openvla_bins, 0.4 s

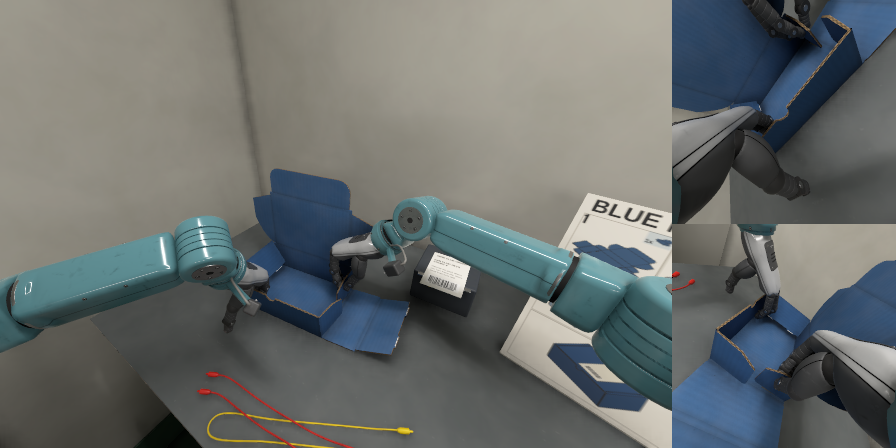R 18 127 556, -11 86 49, -83 -35 43, 0, tips 13 43 123, 19 54 125, 4 56 125. L -179 170 524, -30 85 43, -34 33 -88, 70, tips 15 -5 125, 21 -89 125, 4 -90 125. Base. Head 8 31. Camera 1244, 0 -85 -52

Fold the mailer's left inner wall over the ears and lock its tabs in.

128 128 128 128 128 128 0 128 127 128 128 128 128 128 128 128 130 132 121 129 127 127 181 128 128 128 128 128 128 128 129 128 128 128 128 128 128
